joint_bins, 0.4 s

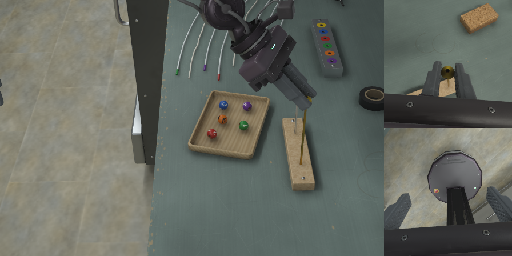R joints 148 10 -100 114 -63 52 -158, 305 42 310, 0 0 -100, 0 -100 0, 110. L joints -14 127 -17 108 -18 -10 -45, 550 522 173, 66 25 -71, 27 -96 -8, 19. Torso joints 680. Camera 994 -236 817, -53 57 -63, 75 66 -4

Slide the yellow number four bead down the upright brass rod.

128 128 128 128 128 128 128 255 96 112 139 120 142 110 117 0 128
